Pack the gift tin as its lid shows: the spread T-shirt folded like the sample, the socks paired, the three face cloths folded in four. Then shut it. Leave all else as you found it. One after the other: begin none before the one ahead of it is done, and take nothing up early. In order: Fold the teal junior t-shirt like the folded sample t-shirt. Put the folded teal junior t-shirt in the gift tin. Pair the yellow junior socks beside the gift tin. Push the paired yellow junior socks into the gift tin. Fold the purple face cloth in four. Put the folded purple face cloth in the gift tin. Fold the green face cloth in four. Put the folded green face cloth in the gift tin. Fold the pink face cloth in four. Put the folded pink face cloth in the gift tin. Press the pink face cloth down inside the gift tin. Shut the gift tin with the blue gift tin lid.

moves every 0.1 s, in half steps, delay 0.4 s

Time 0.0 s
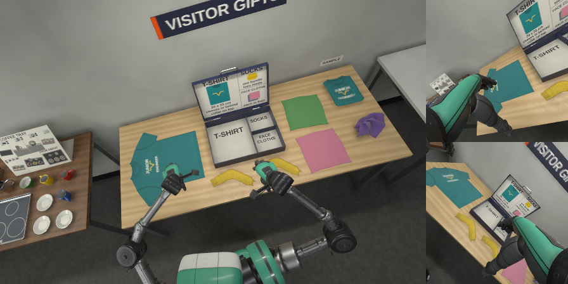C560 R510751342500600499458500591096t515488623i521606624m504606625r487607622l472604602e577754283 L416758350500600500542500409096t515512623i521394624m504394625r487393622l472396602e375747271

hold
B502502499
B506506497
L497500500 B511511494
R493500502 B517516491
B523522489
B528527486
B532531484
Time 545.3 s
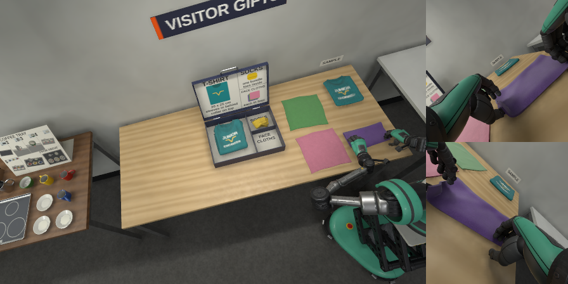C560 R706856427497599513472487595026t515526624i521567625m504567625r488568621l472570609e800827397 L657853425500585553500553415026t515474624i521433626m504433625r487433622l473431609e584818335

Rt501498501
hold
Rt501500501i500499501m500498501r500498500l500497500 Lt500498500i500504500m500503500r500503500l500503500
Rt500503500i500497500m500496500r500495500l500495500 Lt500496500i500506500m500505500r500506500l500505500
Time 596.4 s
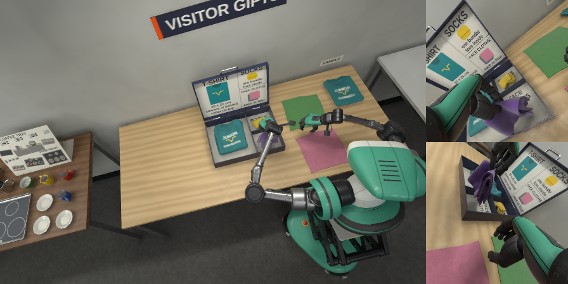C560 R585827440492600503410491542036t515521624i521572625m504572625r487573621l473575609e689815422 L529809435500600500522500402002t508467624i521453625m508447628r487452622l472451609e502791338

hold
hold
hold
hold
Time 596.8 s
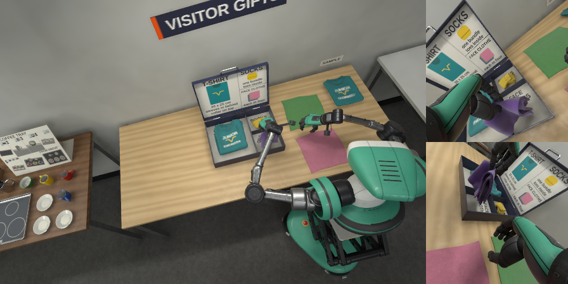C560 R585827440492600503410491543036t515521624i521572625m504572625r487573621l473575609e689815422 L529809435500600500522500402002t508467624i521453625m508447628r487452622l472451609e502791338

hold
L499502504
L497504510e500494503
L493508515
L492510519
L492518519
L494520516
L495522509
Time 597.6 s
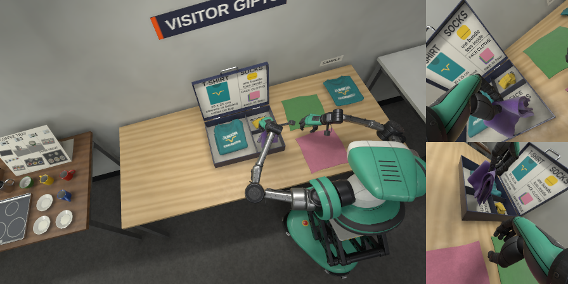C560 R585827440492600503410491543036t515521624i521572625m504572625r487573621l473575609e689815422 L528810436500600500522500402002t508467624i521453625m508447628r487452622l472451609e502790339

L499524502
L501528498
L501530498
L501528496
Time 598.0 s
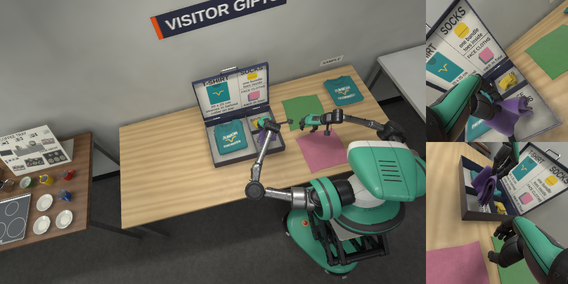C560 R585827440492600503410491543036t515521624i521572625m504572625r487573621l473575609e689815422 L527814440500600500522500402002t508467624i521453625m508447628r487452622l472451609e503791341

L502522494498500499500
L504516485496500499500
L505512475494500498500
L506508471491500498500
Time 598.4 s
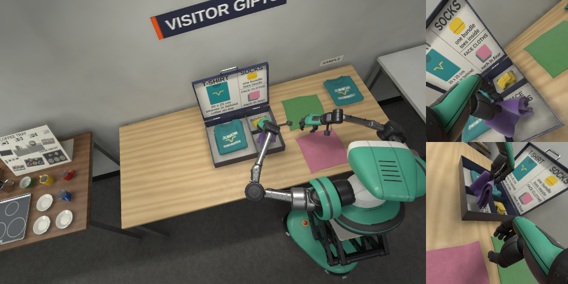C560 R585827440492600503410491543036t515521624i521572625m504572625r487573621l473575609e689815422 L527820440500600500522500402002t508467624i521453625m508447628r487452622l472451609e502792339

L506504471491500498500
L506502471493500499500
L507502472494500498500
L506500477494500498500
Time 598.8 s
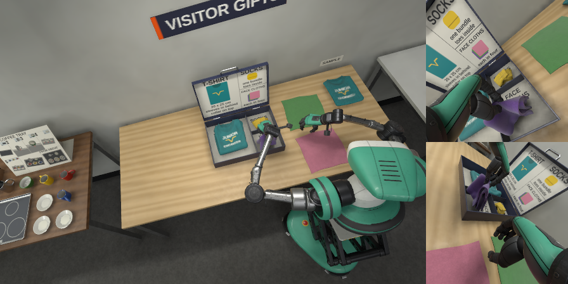C560 R585827440492600503410491543036t515521624i521572625m504572625r487573621l473575609e689815422 L527824436501600497522497402002t508467624i521453625m508447628r487452622l472451609e502793336

L504500480496500499500
L503500484497500500500
L502500488497500500500
L502498494
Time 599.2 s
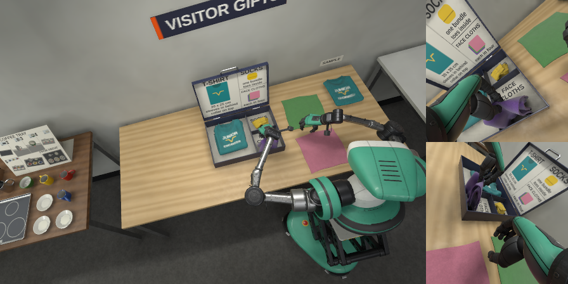C560 R585827440492600503410491543036t515521624i521572625m504572625r487573621l473575609e689815422 L529824430502600492522492403002t508467624i521453625m508447628r487452622l472451609e502792333

hold
hold
hold
hold
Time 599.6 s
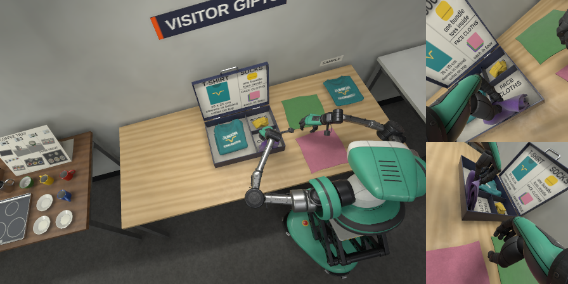C560 R585827440492600503410491543036t515521624i521572625m504572625r487573621l473575609e689815422 L529824427502599490522490403002t508467624i521453625m508447628r487452622l472451609e502792332

L500504500
L499510502498500499500
L499516504
L499520507
L499524510497500500500
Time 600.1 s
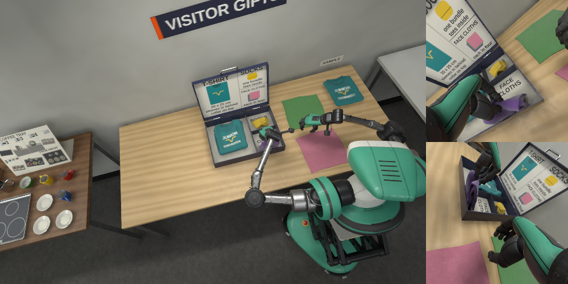C560 R585827440492600503410491543036t515521624i521572625m504572625r487573621l473575609e689815422 L529825427502599490522490403002t508467624i521453625m508447628r487452622l472451609e502792332

L498526512496500499500
L497524516496500499500
L495522519496500499500
L495520522496500499500
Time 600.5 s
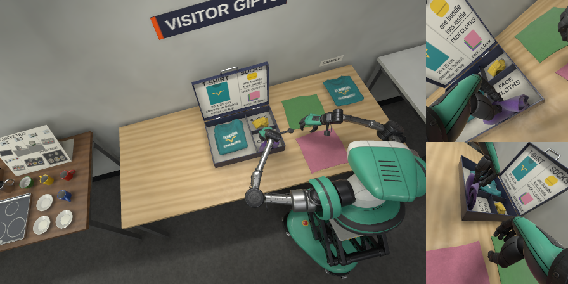C560 R585827440492600503410491543036t515521624i521572625m504572625r487573621l473575609e689815422 L529829429503599489522488403002t508467624i521453625m508447628r487452622l472451609e502793333

L495520522496500499500
L496518523493500499500
L496518523493500499500
L496518523493500499500
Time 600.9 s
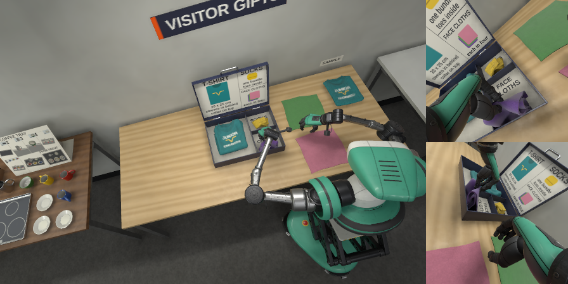C560 R585827440492600504410491543036t515521624i521572625m504572625r487573621l473575609e689815422 L528834432504599485521485404002t508467624i521453625m508447628r487452622l472451609e502795337

L494518523493500499500e505500528
L495516525493500499500
L494514526493500499500
L495516525491500498500
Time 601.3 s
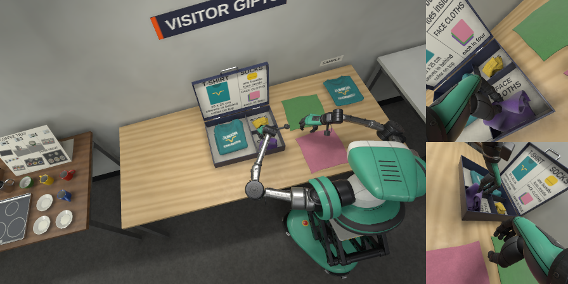C560 R585827440492600504410491543036t515521624i521572625m504572625r487573621l473575609e689815422 L527838437504598480521480404002t508467625i521453624m508447628r487452622l472451609e503796343

L495518525491500498500
L495518525493500499500
L495518522493500499500
L496516520493500499500
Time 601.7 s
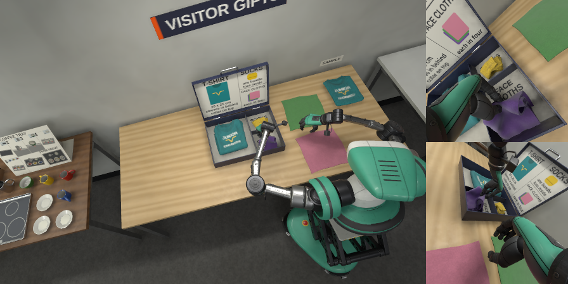C560 R585827440492600504410491543036t515521624i521572625m504572625r487573621l473575609e689815422 L526842442506596474521474406002t508467625i521453624m508447628r487452622l472451609e505797350

L497512516496500499500
L498508512496500499500
L498506509
hold
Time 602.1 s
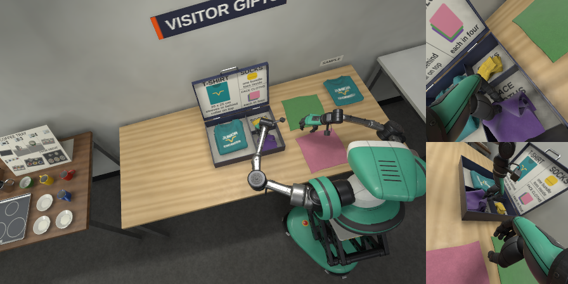C560 R585827440492600504410491543036t515521624i521572625m504572625r487573621l473575609e689815422 L525846447507595469520468408002t508467625i521453624m508447628r487452622l472451609e508798357

hold
hold
hold
hold
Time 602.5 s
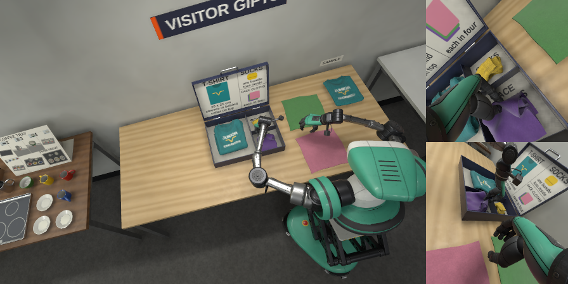C560 R585827440492600503410491543036t515521624i521572625m504572625r487573621l473575609e689815422 L525847449507594467520466408002t508467625i521453624m508447628r487452622l472451609e509799360

hold
L500498497
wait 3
L502498501498500499500
L500498503496498499500
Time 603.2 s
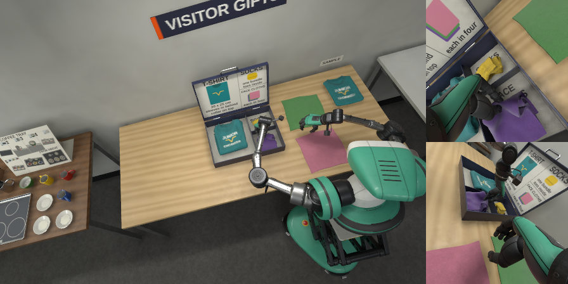C560 R585827440492600503410491543036t515521624i521572625m504572625r487573621l473575609e689815422 L525847449507594467520466408002t508467625i521453624m508447628r487452622l472451609e509799359

L499496502
L499494502496498499500
L500494503494496498500
L500494503493496499500
L500494503493496499500
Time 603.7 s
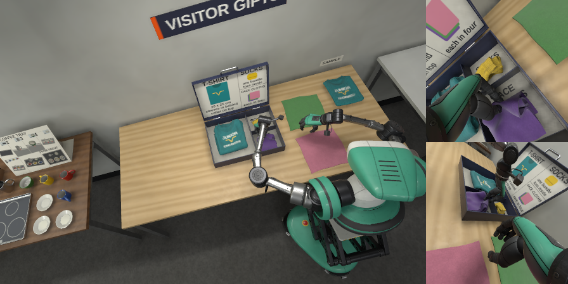C560 R585827440492600503410491543036t515521624i521572625m504572625r487573621l473575609e689815422 L525847449508593465521464409002t508467625i521453624m508447628r487452622l472451609e509798361

L499492504493498499500
L499494504491498498500
L500494503493496499500
L500494503493496499500
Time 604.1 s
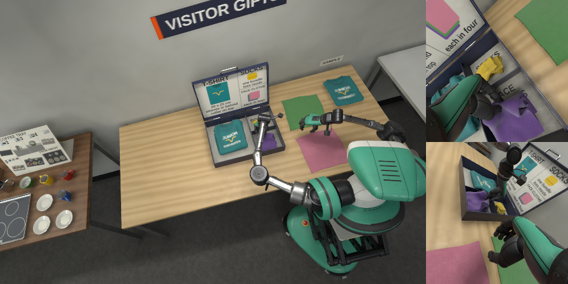C560 R585827440492600503410491543036t515521624i521572625m504572625r487573621l473575609e689815422 L525845449510592461523460411002t508467624i521453624m508447628r487452622l472451609e511798363

L500492503494496498500
L500492503494496498500
L500494503494496498500
L499494502491496498500
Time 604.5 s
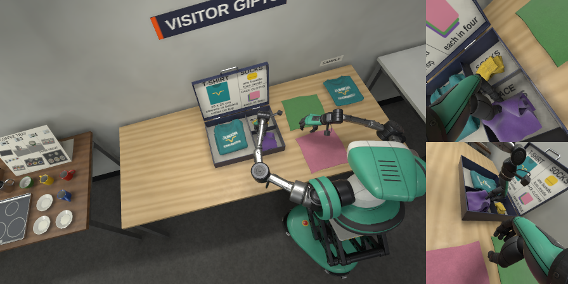C560 R585827440492600503410491543036t515521624i521572625m504572625r487573621l473575609e689815422 L525844450512589457525455414002t508467624i521454624m508447628r487452622l472451609e512797367

L499494502491498498500
L500494503494498498500
L500494503494496498500
L500492503493496499500
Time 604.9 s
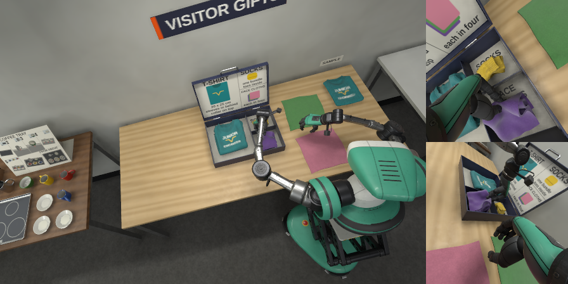C560 R585827440492600503410491543036t515521624i521572625m504572625r487573621l473575609e689815422 L524843450515587453526450417002t508467624i521454624m508447628r487452622l472451609e514797369

L500494503493496499500
L499496502496496499500
L499496502496496499500
L500496500496498499500
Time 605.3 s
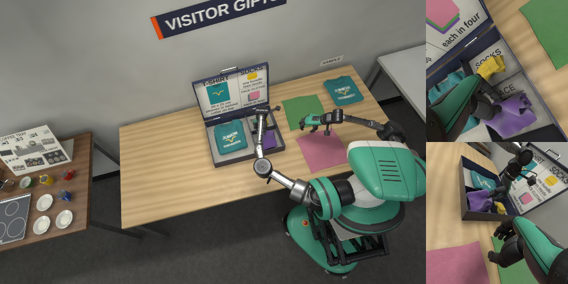C560 R585827440492600503410491543036t515521624i521572625m504572625r487573621l473575609e689815422 L525841451518584449527446420001t508467624i521454624m508447628r487452622l472451609e516796372

hold
L500498500
hold
hold
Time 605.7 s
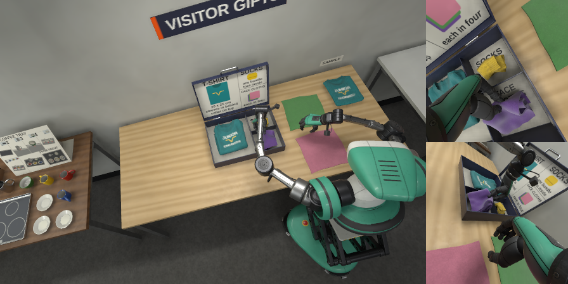C560 R585827440492600503410491543036t515521624i521572625m504572625r487573621l473575609e689815422 L524841451520582447529443423001t508467624i521454624m508447628r487452622l472451609e518796374

hold
L501494498
L502488494503502500500
L502482491507502501500
L502478488509504502500
L502476486510504503500
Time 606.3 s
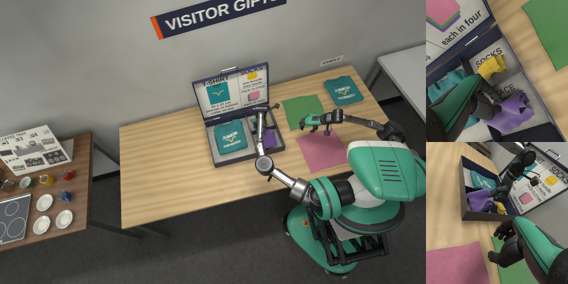C560 R585827440492600503410491543036t515521624i521572625m504572625r487573621l473575609e689815422 L525840451520582446529443423001t508467624i521454624m508447628r487452622l472451609e518795374

L503474484512506505500e479488469
L504474483512506505500
L504476483510506503500
L503478484510504503500
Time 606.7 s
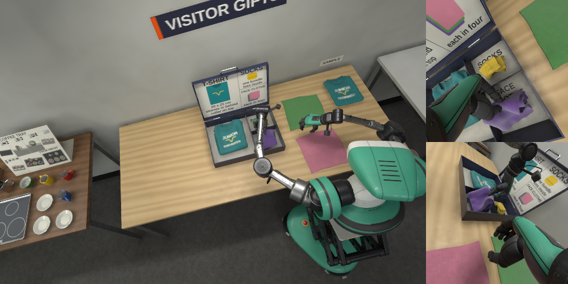C560 R585827440492600503410491543036t515521624i521572625m504572625r487573621l473575609e689815422 L525836449517586451527448419001t508467624i521454624m508447628r487452622l472451609e515795370

L504478485512504502500
L504478485512504502500
L503480484513504503500
L502480486513504503500
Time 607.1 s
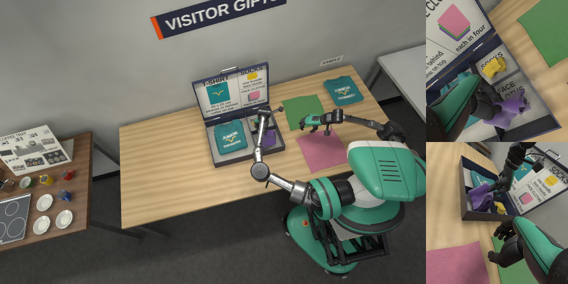C560 R585827440492600503410491543036t515521624i521572625m504572625r487573621l473575609e689815422 L525832446512590458526456414001t508467624i521453624m508447628r487452622l472451609e511793364

L503482484512504502500
L503484484512506502500
L504486483512506505500
L505488478512504502500
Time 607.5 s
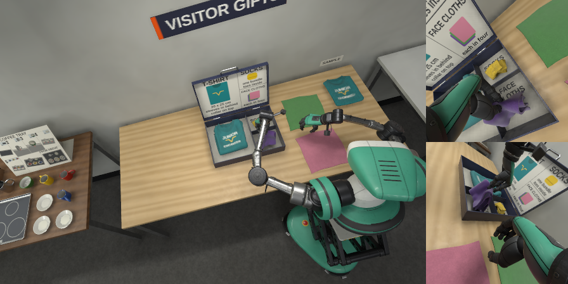C560 R585827440492600503410491543036t515521624i521572625m504572625r487573621l473575609e689815422 L526828444509594467524465409001t508466624i521453625m508447628r487452622l472451609e507793357

L506490474512504502500
L507492470512506502500
L508496465509508502500
L508498462507506501500
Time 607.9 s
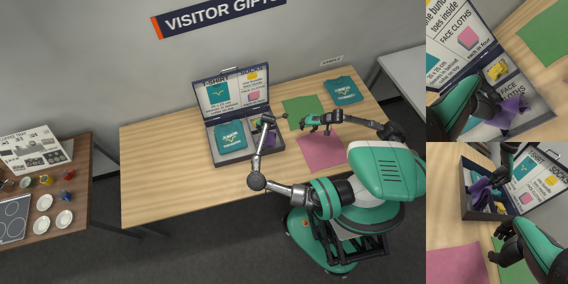C560 R585827440492600503410491543036t515521624i521572625m504572625r487573621l473575609e689815422 L527825440506597475521474406001t508466624i521453625m508447628r487452622l472451609e505792351

L509498461504506501500
L509500461
L508504462500504500500
L505508475
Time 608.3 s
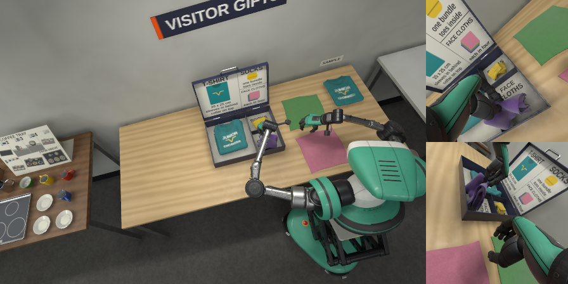C560 R585827440492600503410491543036t515521624i521572625m504572625r487573621l473575609e689815422 L528824433503598482517481403001t508466624i521452625m508446628r487452622l472451609e503792341

L502512488
L501522498
L500530500
L500532500
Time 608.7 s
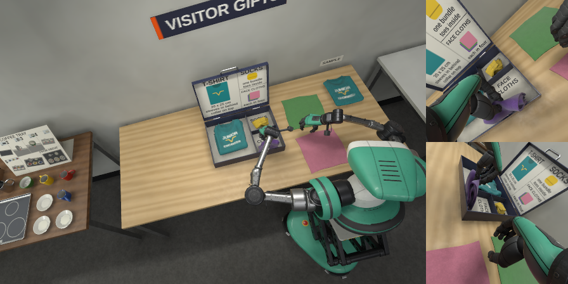C560 R585827440492600503410491543036t515521624i521572625m504572625r487573621l473575609e689815422 L530825426502598483515483403001t509466624i521452625m508446628r487452622l472451609e502792334

L500530500
L500526500
L502518501
L502510501
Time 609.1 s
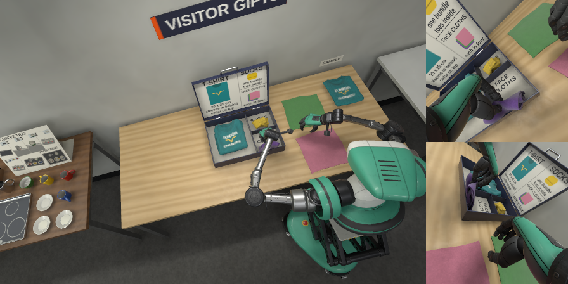C560 R585827440492600503410491543036t515521624i521572625m504572625r487573621l473575609e689815422 L530830426502598482515482403001t509466624i521452625m508446628r487452622l472451609e502793333

hold
hold
hold
L500502503
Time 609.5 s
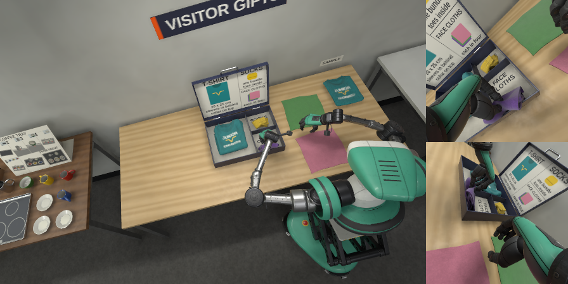C560 R585827440492600503410491543036t515521624i521572625m504572625r487573621l473575609e689815422 L530835426502598482515482403001t509466624i521452625m508446628r487452622l472451609e502794332

L499506507
L497512513498498499500
L494514516
L495516519497496500500
L495518522497496500500
L495518525496496499500e504500529
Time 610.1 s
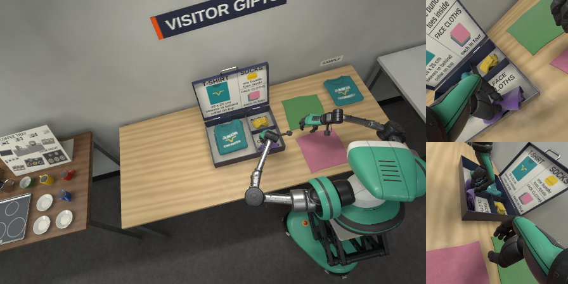C560 R585827440492600503410491543036t515521624i521572625m504572625r487573621l473575609e689815422 L530836427503598482515482403001t509466624i521452625m508446628r487452622l472451609e502794334

L495516525496496499500
L494514526496496499500
L494514526493496499500
L495514527493494499500
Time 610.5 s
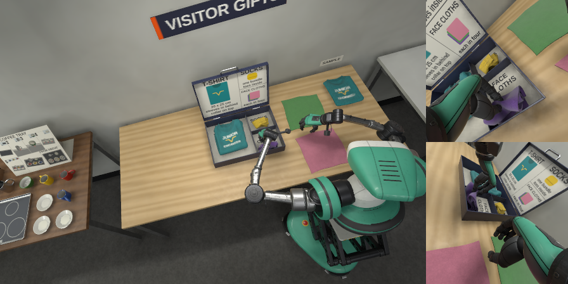C560 R585827440492600504410491543036t515521624i521572625m504572625r487573621l473575609e689815422 L528840432504598480518479404001t509466624i521452625m508446628r487452622l472451609e502795339

L494512529493494499500
L493512528491494498500
L494510529491494498500
L494510529493494499500
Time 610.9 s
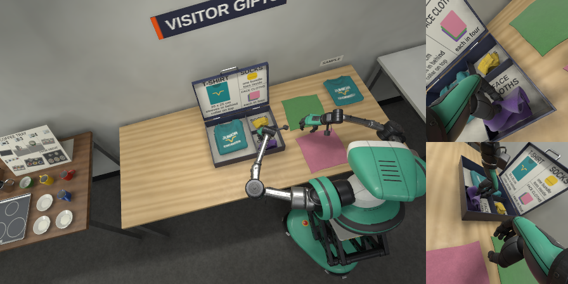C560 R585827440492600504410491543036t515521624i521572625m504572625r487573621l473575609e689815422 L527843437505597475520475405001t508466624i521453625m508446628r487452622l472451609e504796346

L494508529493494499500
L495506525494494498500
L496506520494496498500
L496504515496496499500
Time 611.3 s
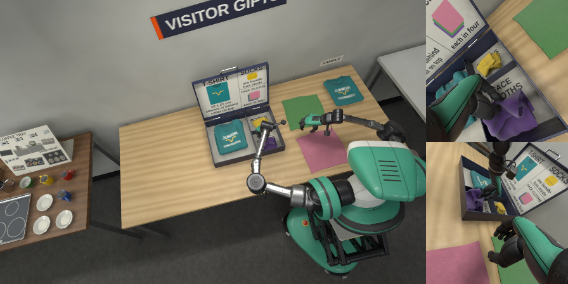C560 R585827440492600504410491543036t515521624i521572625m504572625r487573621l473575609e689815422 L526845443508595469524468408001t508466624i521453625m508447628r487452622l472451609e506798354

L497502510
L498500506
L500498503500500500500
hold
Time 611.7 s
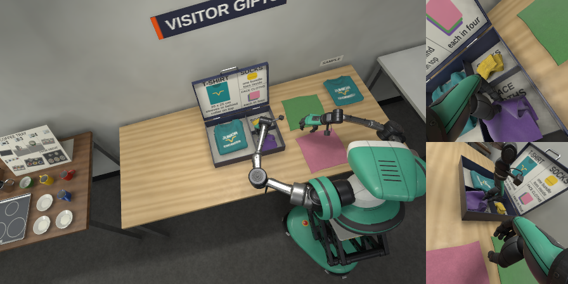C560 R585827440492600504410491543036t515521624i521572625m504572625r487573621l473575609e689815422 L525847448511593465527463411001t508466624i521453625m508447628r487452622l472451609e509798360

hold
L501498498t510466486
L500496497t509476491i499507496m497509494r500495501l499495501
L500496497t507495498i500489502m497495498r500490500l498488501
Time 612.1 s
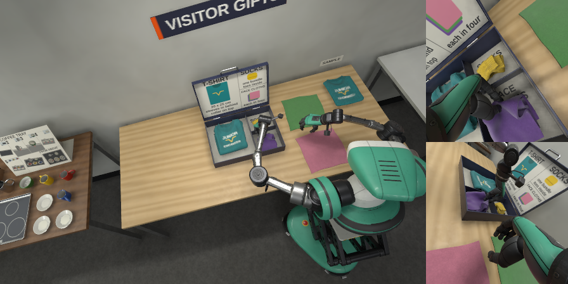C560 R585827440492600503410491543036t515521624i521572625m504572625r487573621l473575609e689815422 L525847449511593465528463411001t508466624i521453625m508447628r487452622l472451609e510798361

L501496498502500501500t507509500i500481501m498488498r499481500l499481501
L501496498t508512501i500483501m498486498r500486500l500486500
L500496497t505512501i500484499m499488498r501492499
L500496497503500500500t501505500i500493499m499495499r501495500l502494499
L501494498t499500500i500498500m500499500
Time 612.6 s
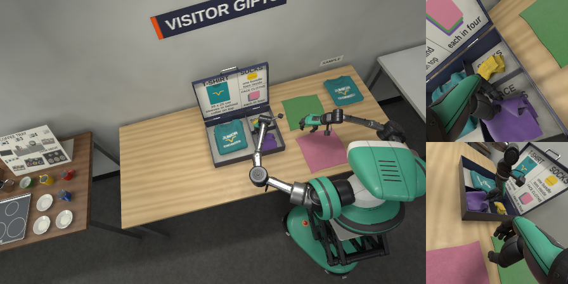C560 R585827440492600503410491543036t515521624i521572625m504572625r487573621l473575609e689815422 L525847449511593465528463411010t512466624i521443626m505440627r487442622l471439610e509798361

Lt499499500r500497500l501497500
L501496498
L500496497502500501500i500501500
L500494497
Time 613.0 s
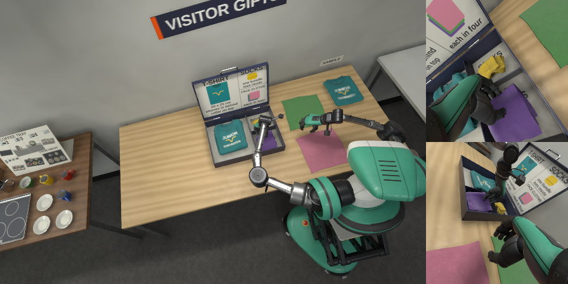C560 R585827440492600503410491543036t515521624i521572625m504572625r487573621l473575609e689815422 L525846448511594467528465411032t516477624i521429625m504430625r487431622l473429609e509798360

hold
hold
hold
L500496500502500501500
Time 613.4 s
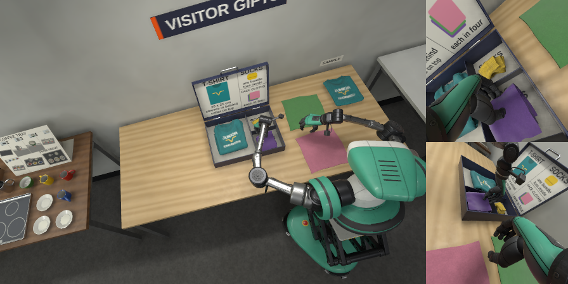C560 R585827440492600503410491543036t515521624i521572625m504572625r487573621l473575609e689815422 L525845448510594467528466410031t515476624i521430626m504430625r487430621l473428609e509798359

L500492500504500501500
L500486500507500501500
L500482500507502501500
L500480500509502502500
L501480498510502503500
L501480498510502503500
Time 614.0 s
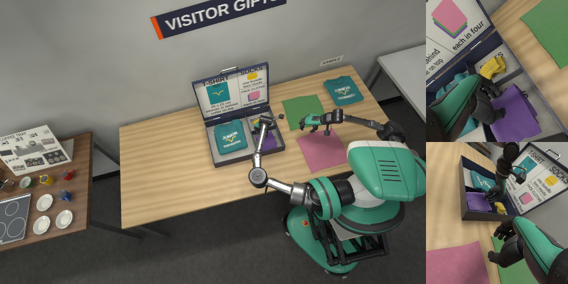C560 R585827440492600503410491543036t515521624i521572625m504572625r487573621l473575609e689815422 L525844448510595469528468410031t515476624i521430626m504430625r487430621l473428609e508798358

L501482498510502503500
L501484496510502503500
L502484494509504502500
L501484493509504502500
